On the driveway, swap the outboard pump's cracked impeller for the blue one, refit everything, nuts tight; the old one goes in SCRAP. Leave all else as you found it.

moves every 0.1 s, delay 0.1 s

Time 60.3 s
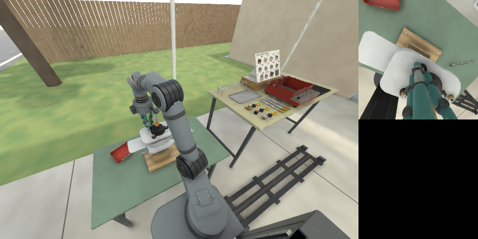C542 R452636383501600500482500598020e490554338

R508500509
R517500502
R514500494
R502499485
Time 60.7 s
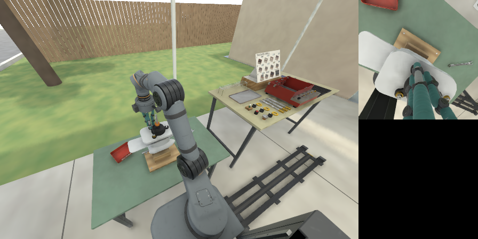C542 R456636383500600501481499598021e493553337

R490499486
R486500493
R491500509
R495500516
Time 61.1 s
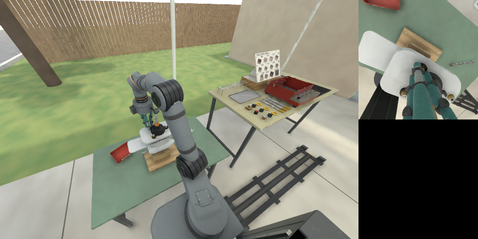C542 R452636383501600500482500598020e490554338

R507501509
R518500503
R517500503
hold
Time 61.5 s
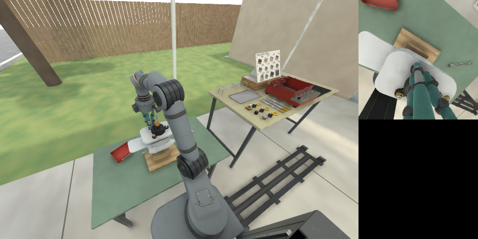C542 R456636384500600500481500598021e493554339

hold
R501500492
R498500485
R490500486
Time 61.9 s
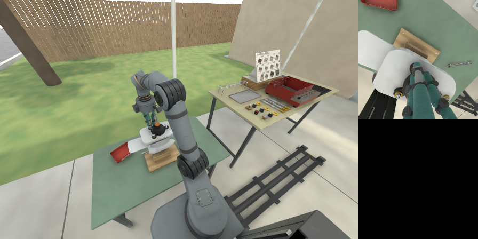C542 R455636381500600501481499598021e494553336

R485500491
R491499508
R496499515
R507500509
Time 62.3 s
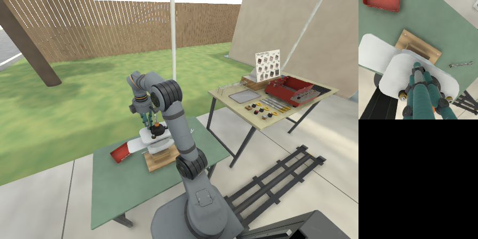C542 R453636384501600499481501598021e490555340

R517500502
R515500494
R502500486
R491500486
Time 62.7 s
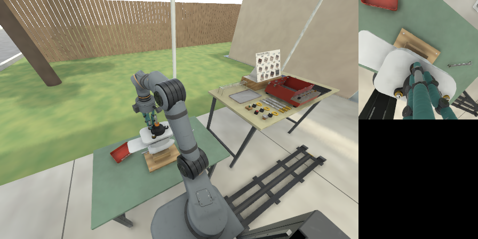C542 R456636382500600501481499598022e494553336

R486500493
R491499509
R496500515
R507500509
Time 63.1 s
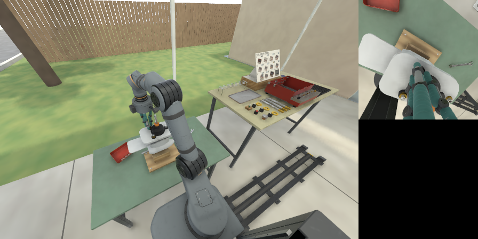C542 R452636384501600499481501598021e490555339

R517498501
R516498494
R506498488
R492499487
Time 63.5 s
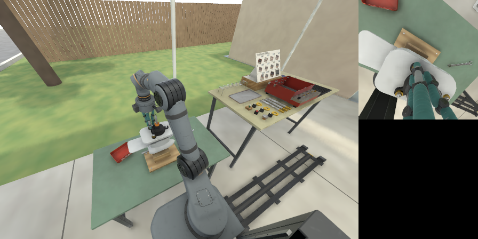C542 R456635382500600502482498598021e494553336

R484498490
R489498502
R495498515
R498499509
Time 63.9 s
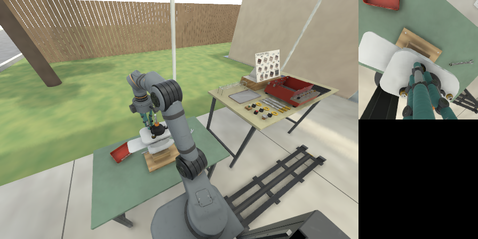C542 R452635384501600499482501598021e490555339

R506500497
R507500496
hold
hold
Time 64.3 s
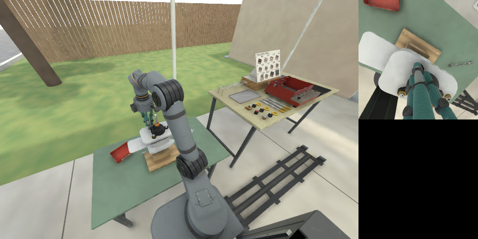C542 R454634383500600500481500598021e491554338

hold
R501500500500503500507
R501500500500506500500
R500500500500507500500
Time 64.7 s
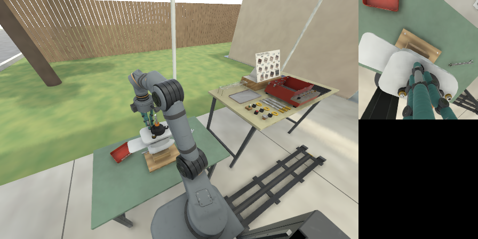C542 R454635383500600500486500599026e492554338

R500500500500506500500
R500500500500504500500
hold
R500503500
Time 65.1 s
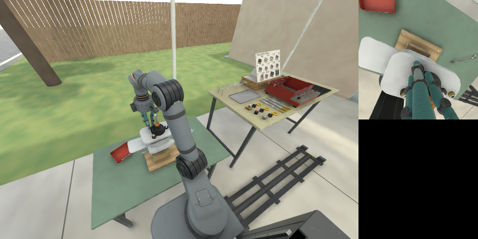C542 R454635383500600500492500600028e491554338

R500506500
R500507500
R500506500
R500504500
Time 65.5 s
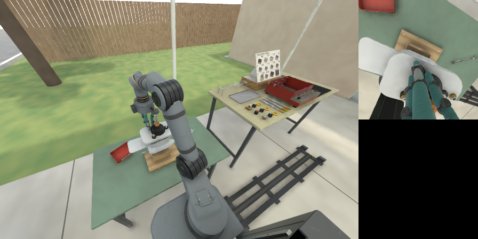C542 R454637383501600500492500600028e491554338

hold
hold
R500501500500500500490
R500501500500500500490
R500501500500500501490
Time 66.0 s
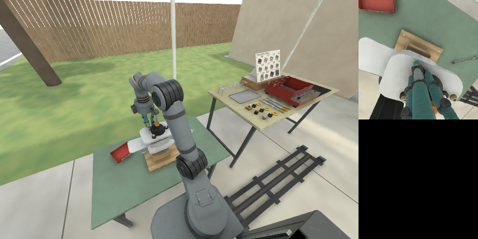C542 R454637383501600500492500600024e491554338

R500501500500500501486
hold
hold
hold
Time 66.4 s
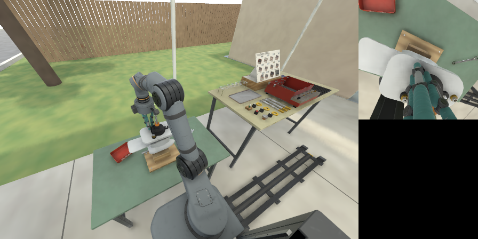C542 R454638383500600500492500600018e492554338

hold
hold
hold
R500499500500497500500
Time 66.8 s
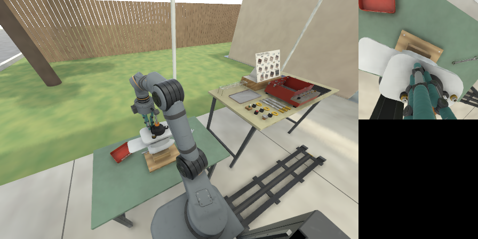C542 R454638383500600500491500600018e492554338

R500497500500494500500
R500496500500493500500
R500496500500492500500
R500497500500486500500
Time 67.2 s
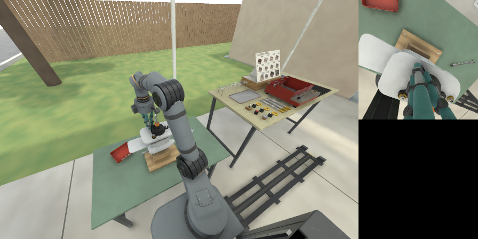C542 R454637383500600500481500598018e492554338

R500497500500480500500
R500497500501486500500
R500497500501495500500
hold
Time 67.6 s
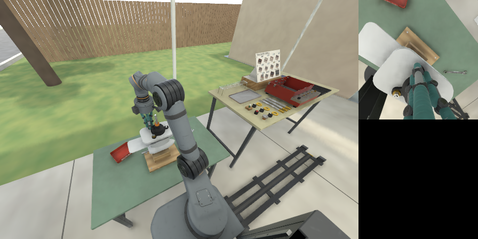C542 R454636383500600500463500593018e492554338

hold
hold
hold
R500496500499499500500
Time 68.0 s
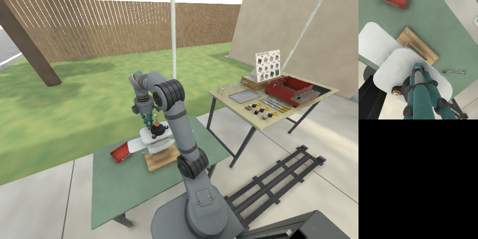C542 R454636383500600500463500593018e492554338

R498492499500498500500
R491491495500496500500
R482492490500494500500
R476499487500493499500
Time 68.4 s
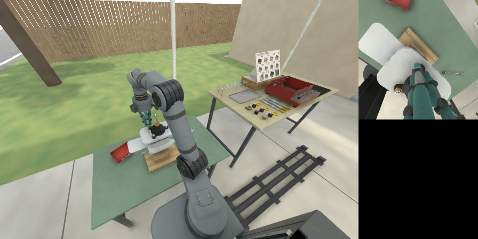C542 R450632381500600500457500590018e490554337

R477508488500493499500
R486514493500495500500
R495516498500496501500
R500513500
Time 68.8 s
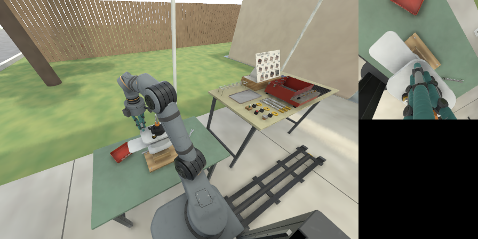C542 R444637377501600500450500586018e486555337

R501508500500499501510
R500504500
R500501500
hold
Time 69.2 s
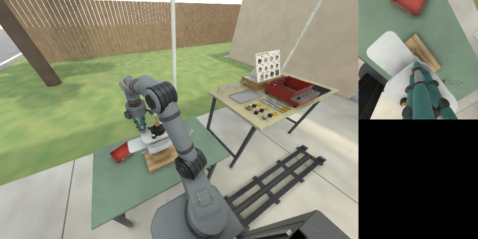C542 R444639378500600500449500586027e486555337

hold
hold
R500497500500504500500
R500492500500508500500
R501485499500512500500
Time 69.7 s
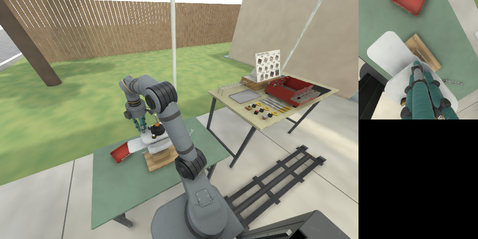C542 R444638377500600500454500589028e486555336

R502482497500516500500
R504484494500518500500
R507487490500519500492e509495493
R510492486499518500500
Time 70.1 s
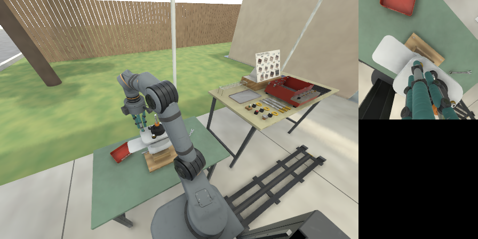C542 R446631375500600500479500598027e489553334

R512497485499518500500
R513499485500518500500
R515500485500518500500
R518500487499518500500
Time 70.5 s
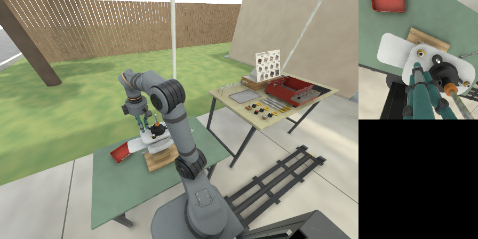C542 R451630369500600501503499600020e495549328

R520500490499518500500
R520501494499518499500
R519502496500518499500
R516507498500518500500
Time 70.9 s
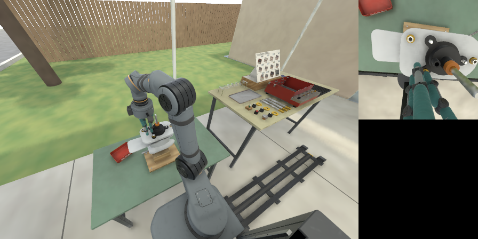C542 R459630365500600500531500595020e501547323

R512512499499518500500
R507514500499514500500
R501512500500509500500
R500506499
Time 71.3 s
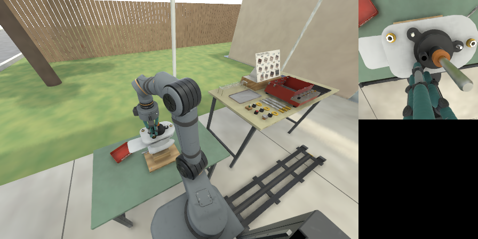C542 R463635364500600500552500585020e503546323

R500501499500501500500
hold
R500500501500500500480
hold
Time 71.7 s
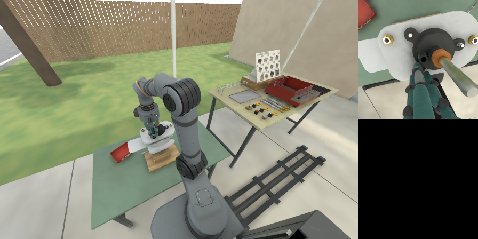C542 R463636364500600500554500584020e503546323

R500500500
hold
hold
hold
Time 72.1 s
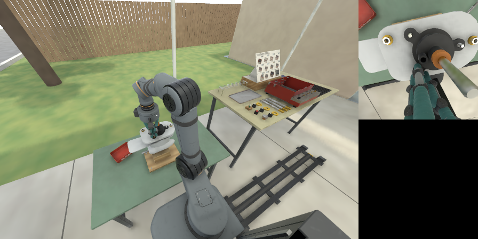C542 R463636364500600500554500584014e503546323

hold
hold
hold
hold
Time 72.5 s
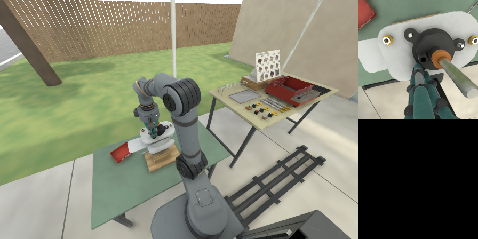C542 R463636364500600500554500584013e503546323

R500500500500485500500
R500500500500470499500
R500500500500465499500
R500500500500467500500
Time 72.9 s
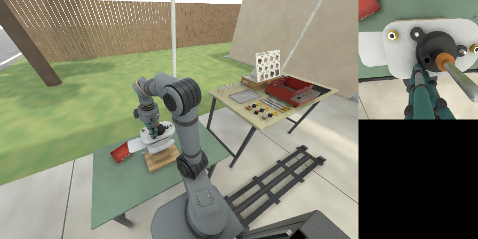C542 R463636364500600500528500596013e503547324

R500500500500479500500
hold
hold
R500500500500500500510
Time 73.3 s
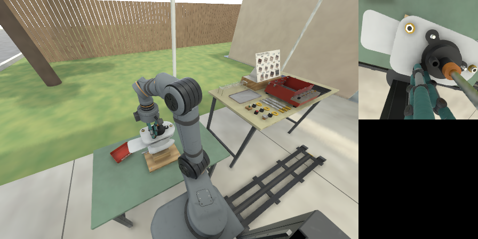C542 R463636364500600500503500600013e504547324

R500500500500500500507
hold
hold
hold
hold
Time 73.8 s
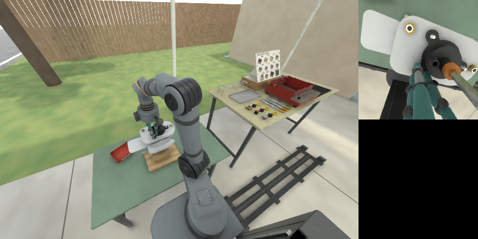C542 R463636364500600500503500600021e504547324

R500500499500501500500
R502499495500508500500
R503499492500515500500
R496500495500518500500
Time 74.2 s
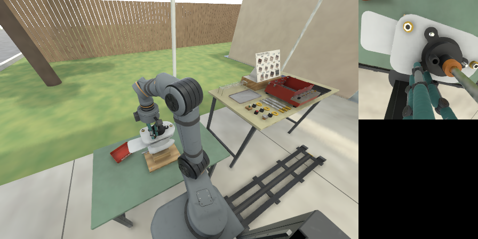C542 R464636363500600500514500599021e505546322

R489500499499517500500
R492500509500511500500
R498500517
R506500515
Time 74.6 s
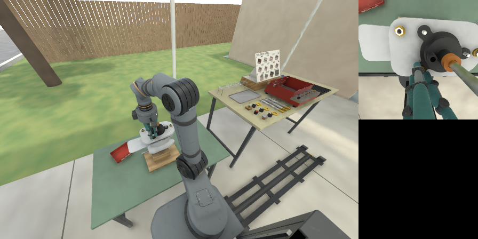C542 R462636366500600499531500595021e502547325

R515501501
R514500491
R506500487
R490501490
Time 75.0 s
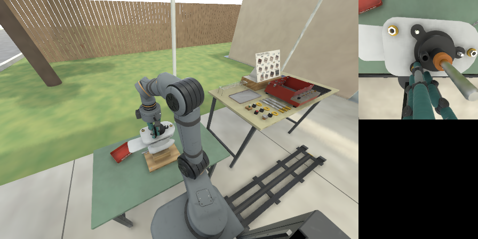C542 R465635364499600501531499595021e505546321

R483501493
R488500503
R497500515
R505500514
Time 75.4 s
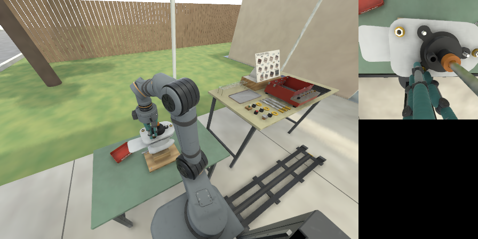C542 R462636366500600500531500595021e501547324

R514500502
R515500492
R509500487
R492500489
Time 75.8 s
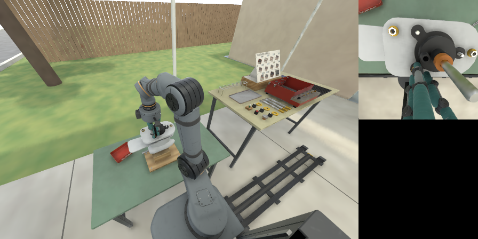C542 R465636364499600501531499595022e505546321

R483500492
R486500501
R496500514
R504500515
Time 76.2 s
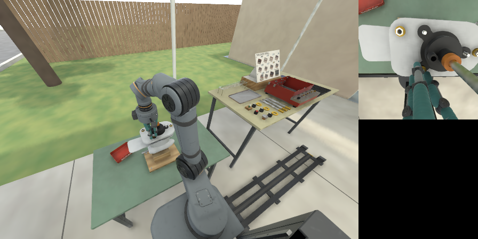C542 R462635365501600500531500595021e501547324

R512501506
R514500493
R511500487
R495500488
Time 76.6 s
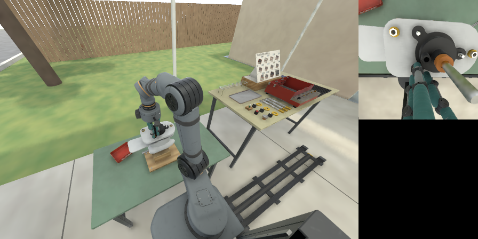C542 R465636364499600501531499595022e505546322

R486500491
R487500500
R494500514
R503500517
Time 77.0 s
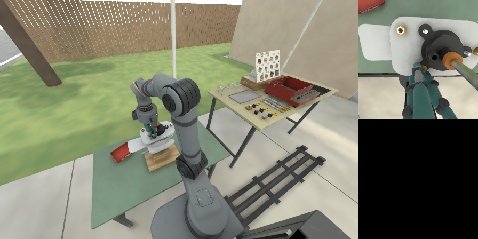C542 R462635365501600499531500595021e501547325

R510501511
R514501495
R513501488
R498500488
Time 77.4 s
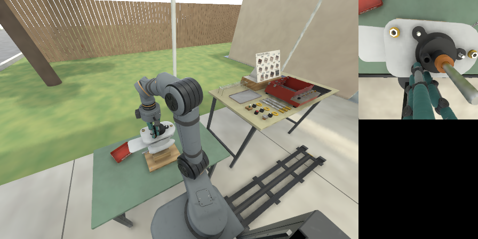C542 R465636364499600501531499595022e505546321

R486500489
R484500497
R491500511
R502500517
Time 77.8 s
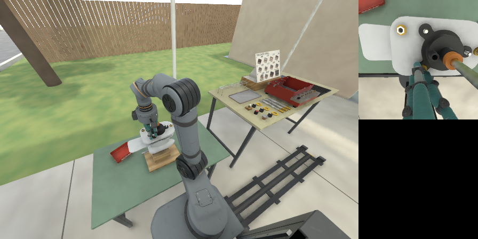C542 R462636364501600499531500595022e501547325

R508500515
R513501498
R513500490
R500500488
